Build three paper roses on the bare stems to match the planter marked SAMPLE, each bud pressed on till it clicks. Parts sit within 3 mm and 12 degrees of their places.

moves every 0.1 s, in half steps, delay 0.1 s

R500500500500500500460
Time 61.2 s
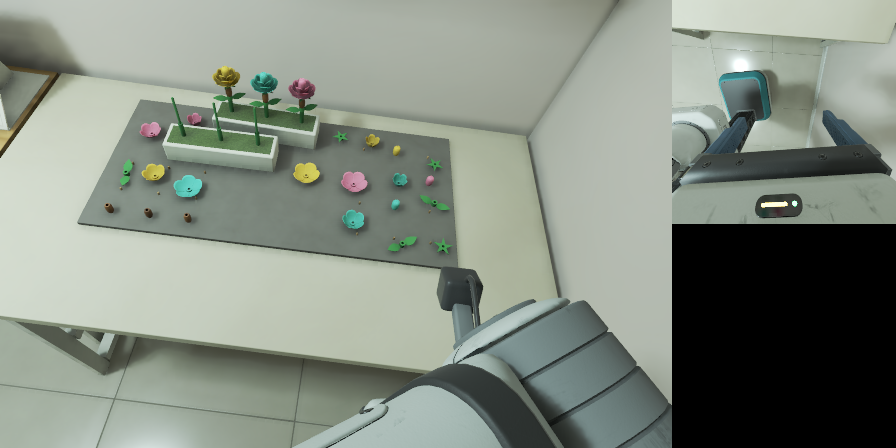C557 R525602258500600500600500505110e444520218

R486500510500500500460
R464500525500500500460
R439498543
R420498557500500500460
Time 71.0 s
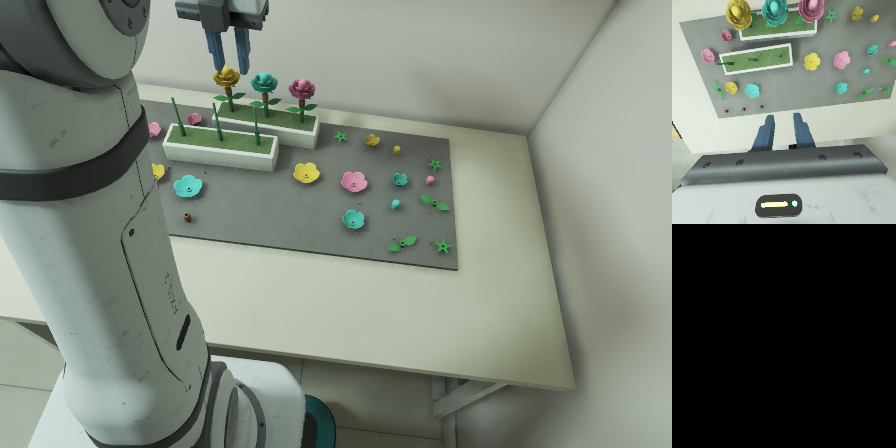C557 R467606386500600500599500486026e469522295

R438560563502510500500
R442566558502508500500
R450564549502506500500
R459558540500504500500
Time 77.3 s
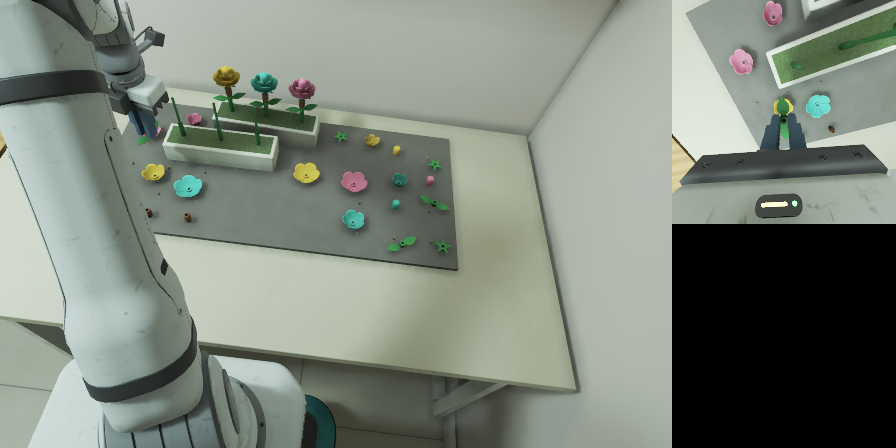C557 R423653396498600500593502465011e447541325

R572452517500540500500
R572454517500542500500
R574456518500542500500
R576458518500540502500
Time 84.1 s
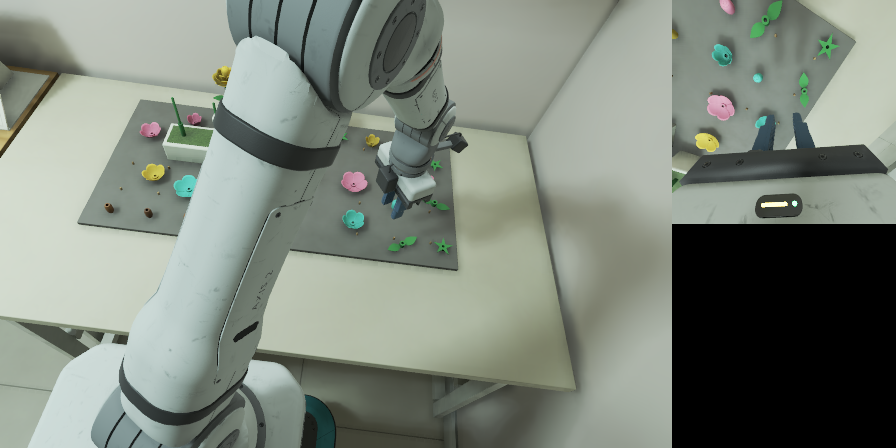C557 R541663362499600500545501411025e502535311

R543548472
R520538487
R507520497
hold
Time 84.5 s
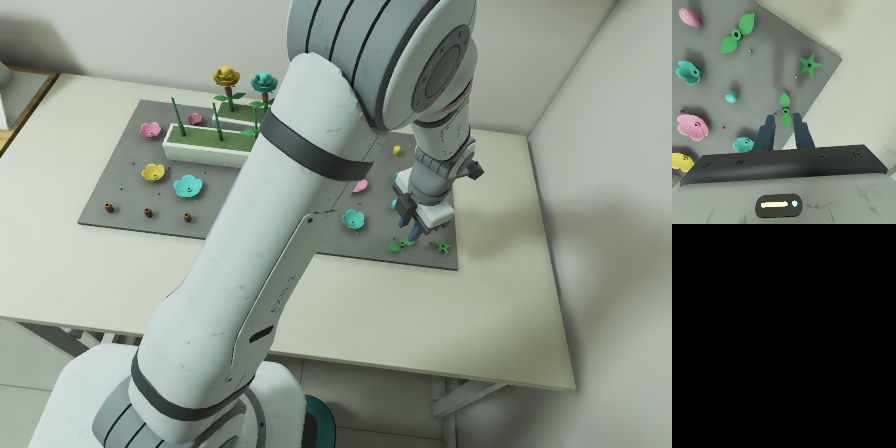C557 R549672357499600500546501411025e510540313

R500500500
hold
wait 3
R500514500500508500500
R498530498500516500500
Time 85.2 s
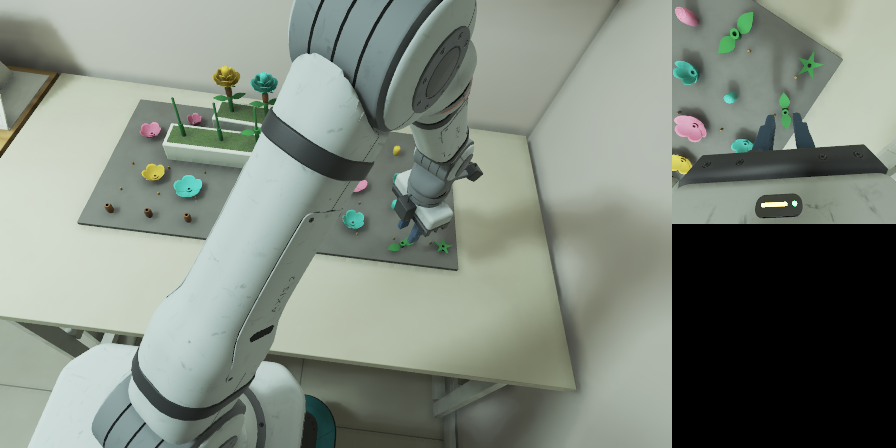C557 R549672357500600500546500411025e511541313

R499540496500520500500
R499536496500518500497
R500528498500512500500
R500520500
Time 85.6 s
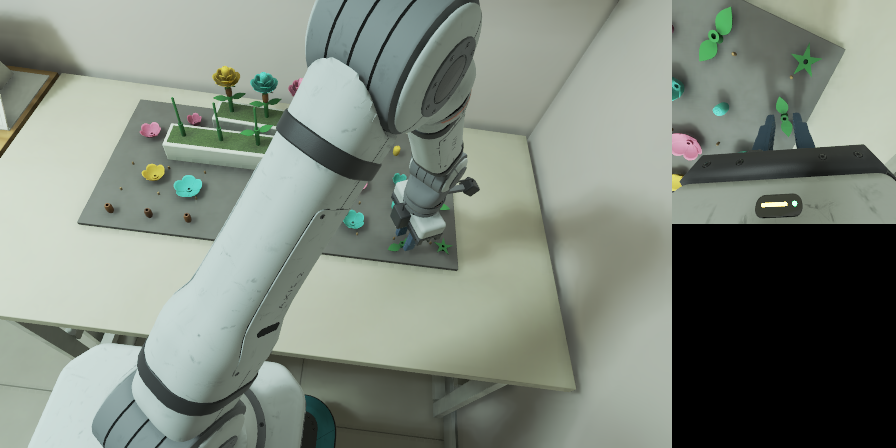C557 R549680356500600500535500406025e513544316

R500510500500502500497
hold
hold
R500500500500500500497
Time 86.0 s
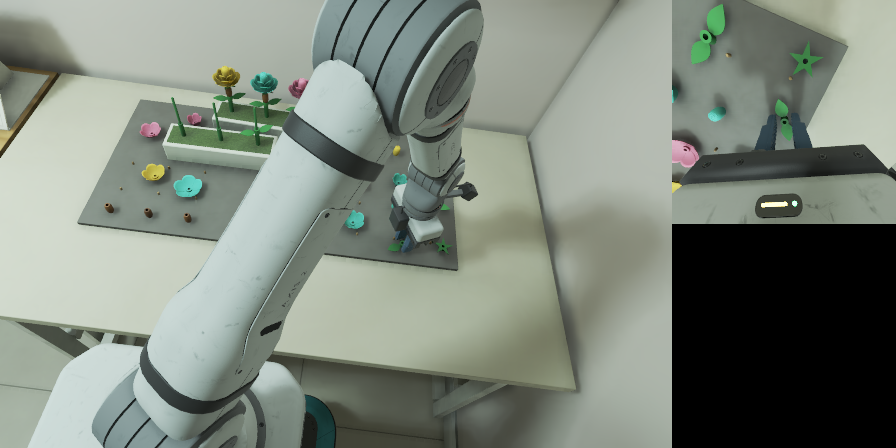C557 R549682356500600500533500406021e514545317

hold
R500500500500498500497
hold
R500500500500500500497
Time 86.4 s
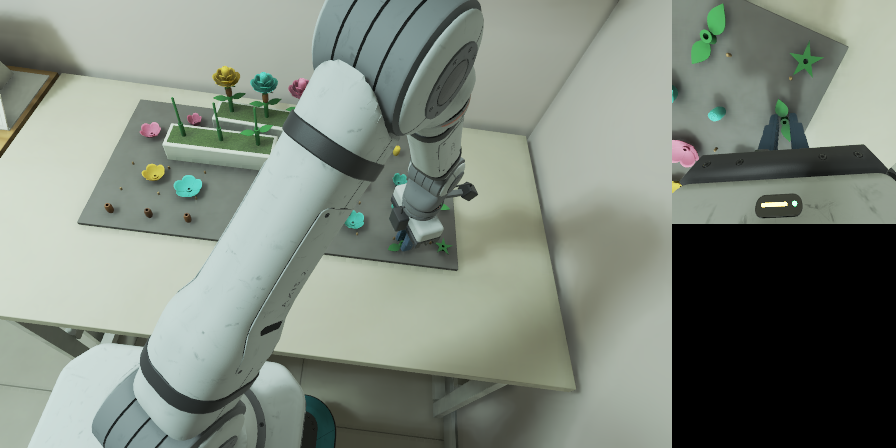C557 R549682356500600500534500406015e514545317

hold
R500500500500500500497
hold
hold
hold
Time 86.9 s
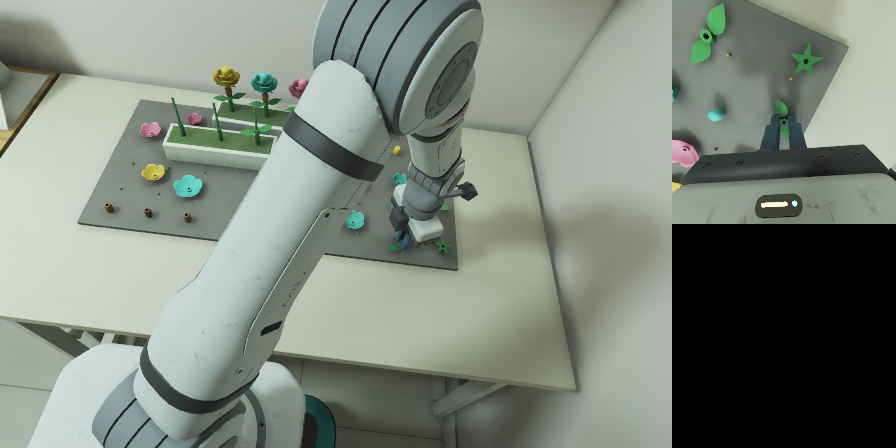C557 R549682356500600500534500406011e514545317

R496478501
R489454506
R465434519500502500500
R438432533
R418436544500504500500
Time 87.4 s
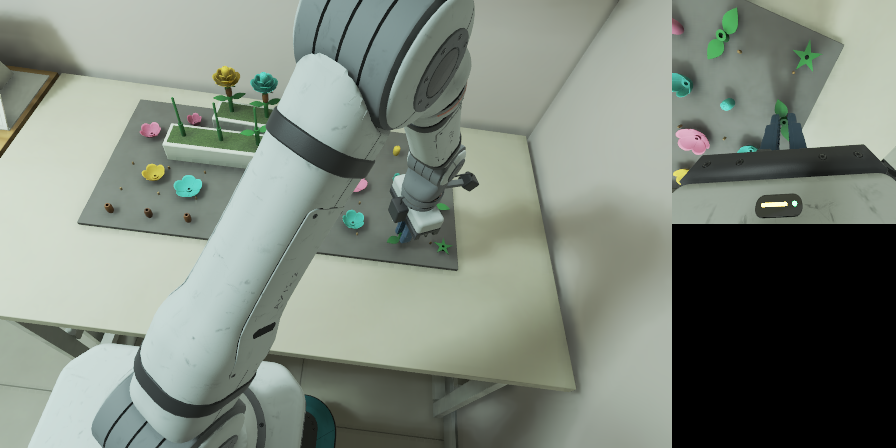C557 R546674358500600500533500406011e510541315

R411440549500504500500
R407444550500504502500
R405448552500504502500
R405452554
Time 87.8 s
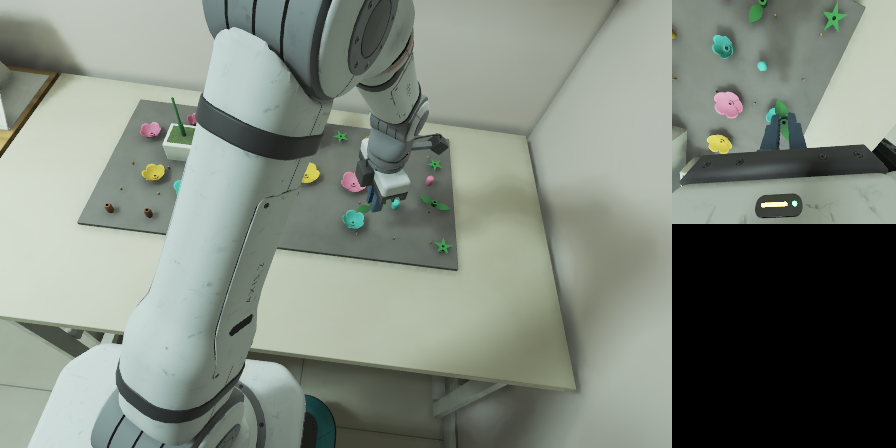C557 R529662367500600500531500405011e497534313

R405454554500504500500
R403456554500504500500
R401458553500504502500
R403458554500504502500
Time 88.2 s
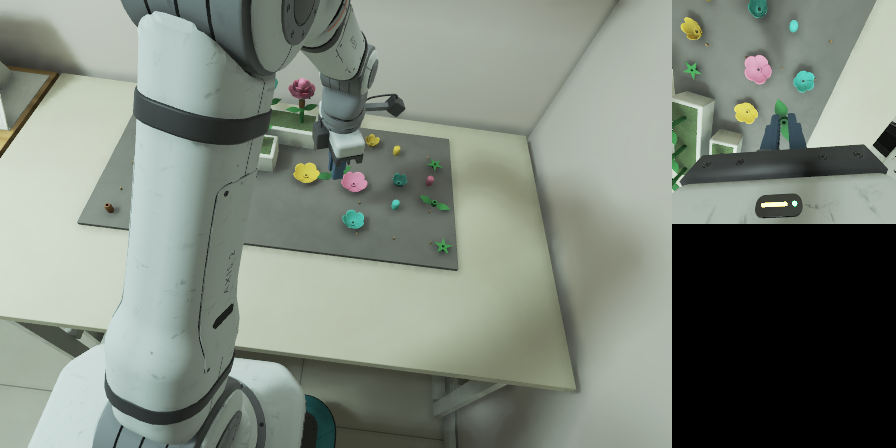C557 R509652378500600500528499404011e486532313

R403462554500504502500
R401464553502504500500
R398466555502504500500
R400466555500504502500
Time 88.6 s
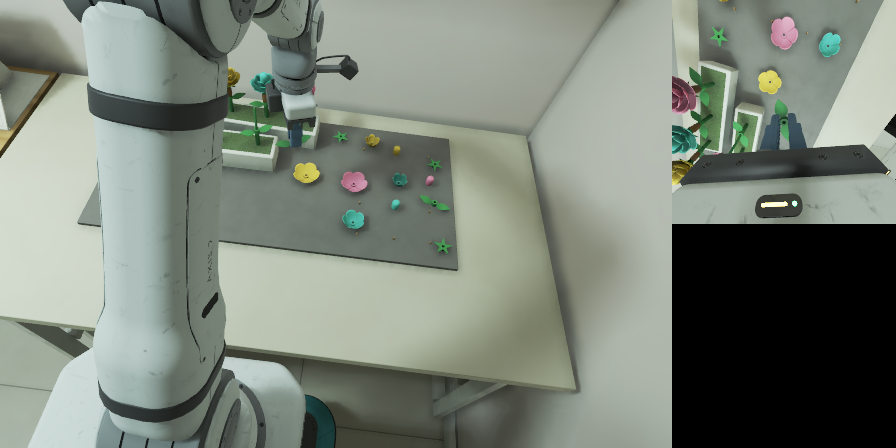C557 R490645389500600500526500403011e477531315

R400470555500504502500
R398474557500504502500
R398480555500504500500
R405492552
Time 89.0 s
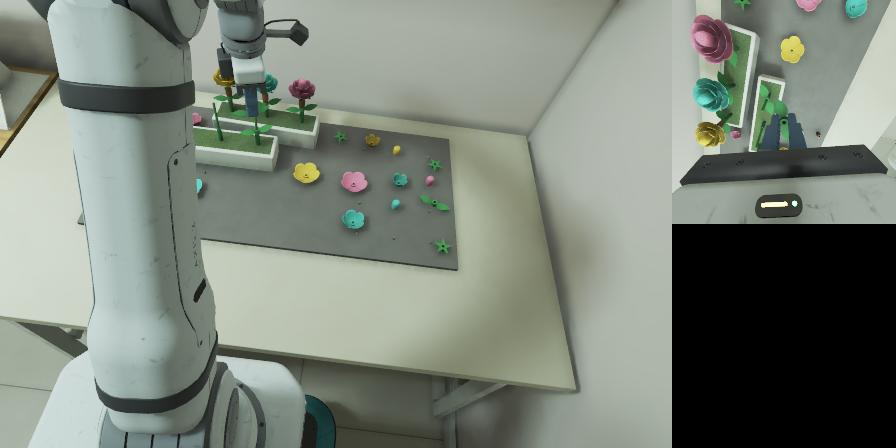C557 R469638400500600499523499403011e469534319

R418506544502502500500
R447518530
R476526514
R495520503500502502500
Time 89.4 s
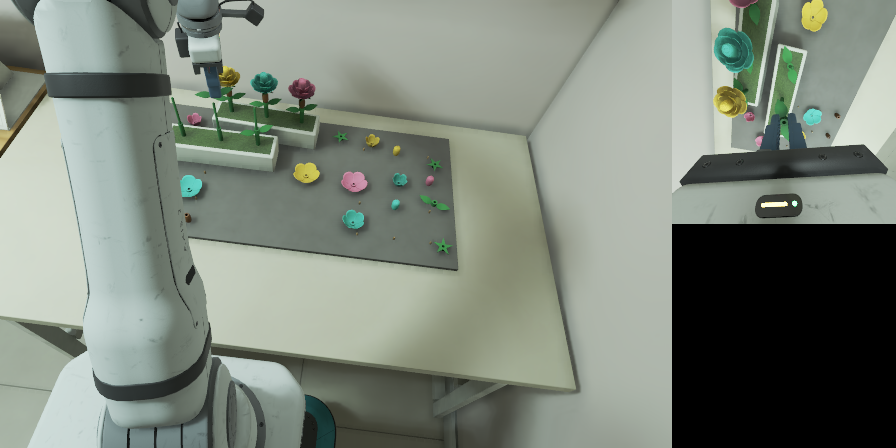C557 R453639409500600500521500402011e462539326

R500508500
hold
hold
hold
hold
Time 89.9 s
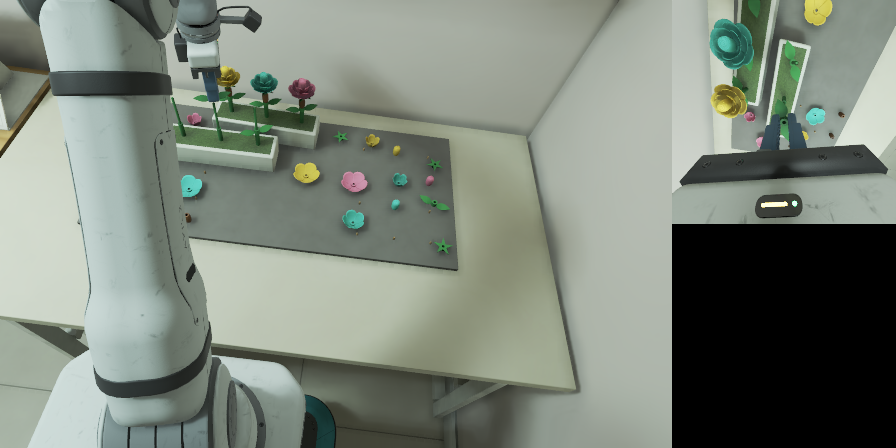C557 R452641410499600499521500402011e462540328

hold
R500502500
R500506500
R500510500
R500512500
R500512500
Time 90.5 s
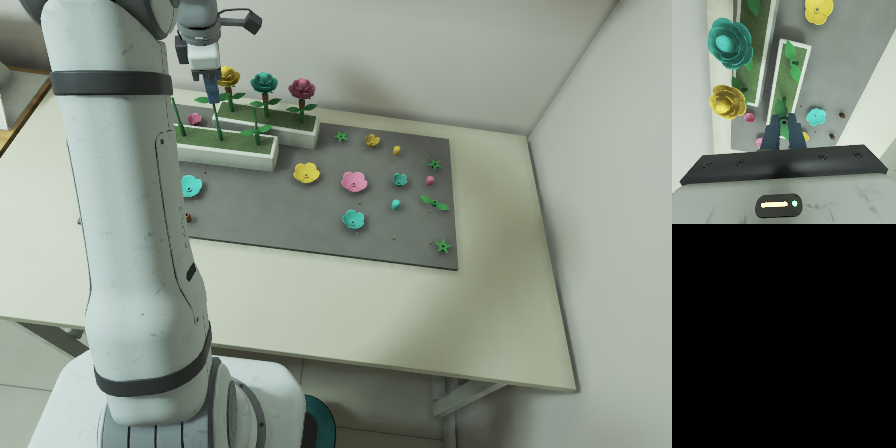C557 R452643410499600499521500402011e462540328

R500512500
R500512500
R500516500
R500510500
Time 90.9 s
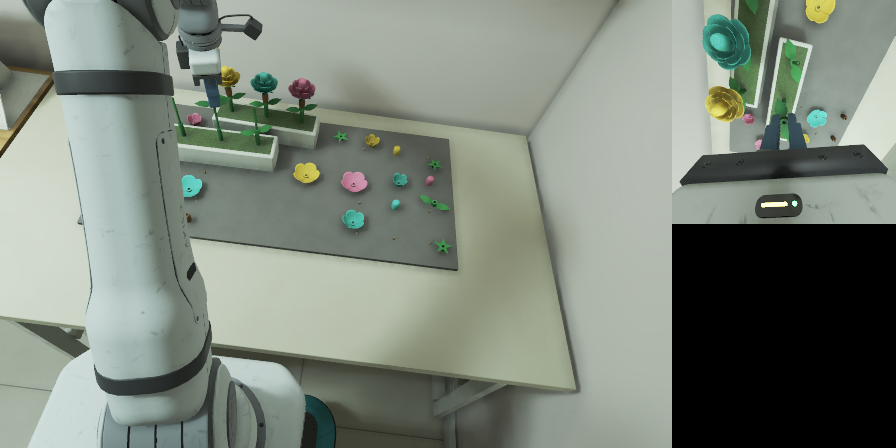C557 R452645410499600499521499402011e462541329

hold
hold
R500516500
R500532500
R502544500
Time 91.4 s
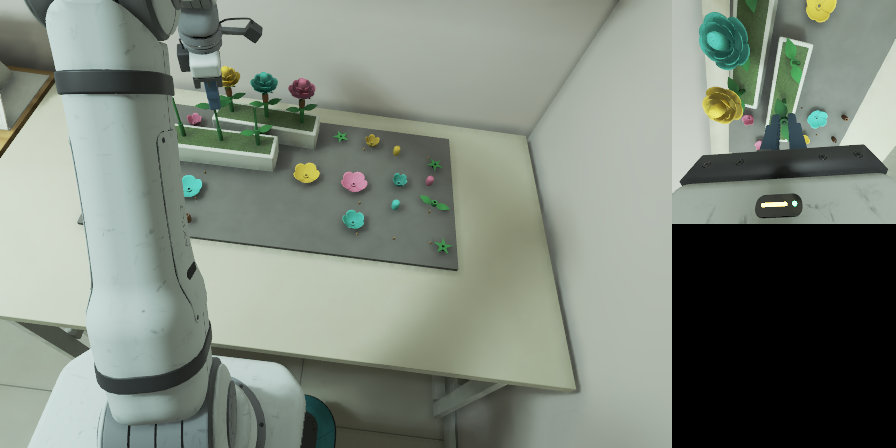C557 R452647410499600500521500402011e462542330

R502544500
R500540500
R500536500
R500528500
